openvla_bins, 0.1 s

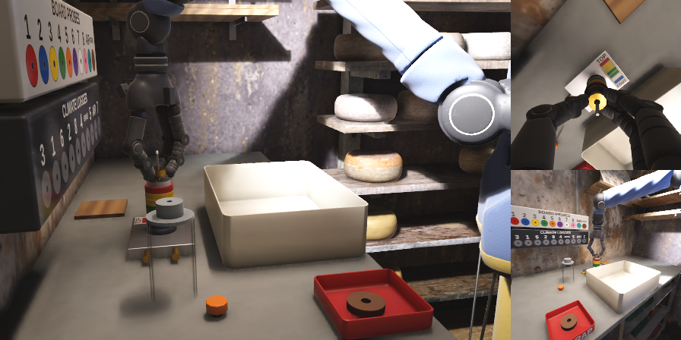R -188 -6 892, 0 97 25, 56 -21 80, 20, tips 0 -22 177, 15 21 178, -15 20 178. Base. Camera 1222, -1 -97 -24

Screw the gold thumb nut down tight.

128 128 128 128 163 137 8 128 128 128 128 128 128 128 128 128 128 128 128
